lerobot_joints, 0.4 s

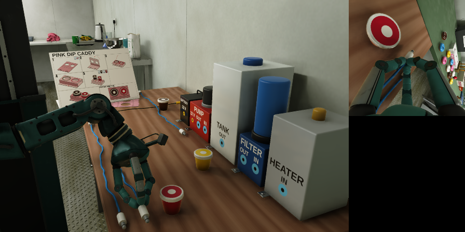R joints -96 -14 115 -29 -72 150, 209 258 49, 72 -9 -68, 23 -90 36, 4, tips 0 -12 153, 7 4 151, -10 6 154. Torso joints 721. Base. Camera 712 66 450, -82 46 -35, 49 87 0
{"j1.pos": -95.8, "j2.pos": -13.8, "j3.pos": 115.2, "j4.pos": -28.7, "j5.pos": -72.1, "j6.pos": 150.3, "grip.pos": 3, "thumb_x.pos": 0.0, "thumb_y.pos": -11.6, "thumb_z.pos": 153.1, "index_x.pos": 7.1, "index_y.pos": 4.1, "index_z.pos": 150.7, "middle_x.pos": -10.1, "middle_y.pos": 5.8, "middle_z.pos": 153.5, "t1.pos": 720.6, "forward.pos": 0.0, "left.pos": 0.0, "turn_left.pos": 0.0}

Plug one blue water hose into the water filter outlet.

{"j1.pos": -94.6, "j2.pos": -14.5, "j3.pos": 119.7, "j4.pos": -26.7, "j5.pos": -73.5, "j6.pos": 145.3, "grip.pos": 0, "thumb_x.pos": 0.0, "thumb_y.pos": -6.4, "thumb_z.pos": 150.8, "index_x.pos": 5.1, "index_y.pos": 2.7, "index_z.pos": 149.7, "middle_x.pos": -2.5, "middle_y.pos": 1.3, "middle_z.pos": 149.7, "t1.pos": 720.7, "forward.pos": 0.0, "left.pos": 0.0, "turn_left.pos": 0.0}
